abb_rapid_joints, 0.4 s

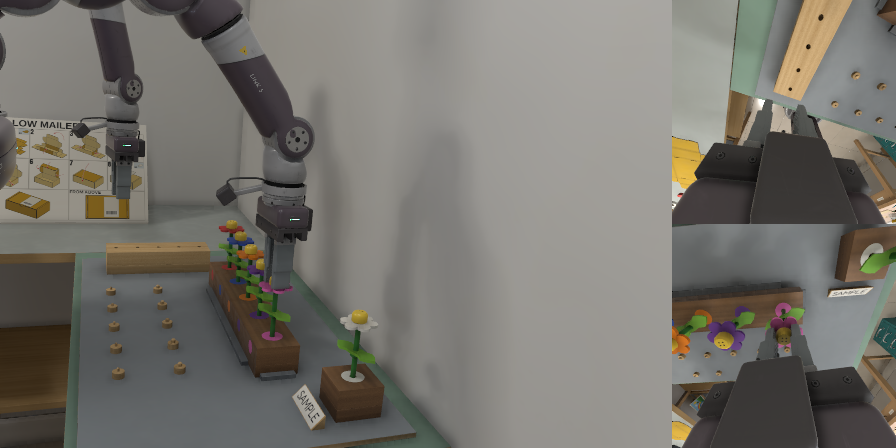R joints -7 52 19 72 0 37 0, 537 -133 160, 0 0 -100, 11 -99 0, 21. L joints 35 20 41 102 0 17 -25, 322 374 181, -1 0 -100, 18 -98 0, 33. Torso joints 858. Base. Camera 268 -1025 491, 36 90 -25, 93 -35 10
T_ROB_R: MoveAbsJ [-6.7,52.0,18.9,71.7,-0.2,37.4,0.4], vmax, fine, tool0;
T_ROB_R: g_MoveTo 21.5;
T_ROB_L: MoveAbsJ [35.4,20.1,41.4,102.2,0.1,16.7,-25.3], vmax, fine, tool0;
T_ROB_L: g_MoveTo 32.7;
Set_torso [858.0];
Set_base [0.0,0.0,0.0];

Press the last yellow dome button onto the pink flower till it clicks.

T_ROB_R: MoveAbsJ [-6.8,51.9,18.9,71.7,-0.3,37.4,0.5], vmax, fine, tool0;
T_ROB_R: g_MoveTo 39.5;
T_ROB_L: MoveAbsJ [35.4,20.1,41.4,102.2,0.1,16.6,-25.3], vmax, fine, tool0;
Set_base [0.1,-0.1,0.0];
